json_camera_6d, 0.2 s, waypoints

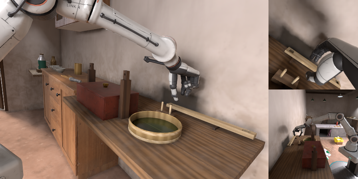R 231 28 769, 14 91 40, 74 -36 57, 50, tips 21 31 176, 33 102 178, 9 102 178, -14 57 94, -30 55 85. Base. Camera 307, 8 -97 -22
{"arm": {"position": [0.231, 0.028, 0.769], "rotation": [-0.660, -0.218, 0.718, 0.738, -0.362, 0.569], "gripper": 0.050, "thumb": [0.021, 0.031, 0.176], "index": [0.033, 0.102, 0.178], "middle": [0.009, 0.102, 0.178], "ring": [-0.014, 0.057, 0.094], "little": [-0.030, 0.055, 0.085]}, "base": [0.000, 0.000, 0.000]}

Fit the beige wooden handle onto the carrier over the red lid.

{"arm": {"position": [0.271, 0.065, 0.762], "rotation": [-0.641, -0.210, 0.738, 0.747, -0.388, 0.539], "gripper": 0.050, "thumb": [0.021, 0.030, 0.176], "index": [0.033, 0.102, 0.178], "middle": [0.009, 0.102, 0.178], "ring": [-0.014, 0.057, 0.094], "little": [-0.030, 0.055, 0.085]}, "base": [0.000, 0.000, 0.000]}
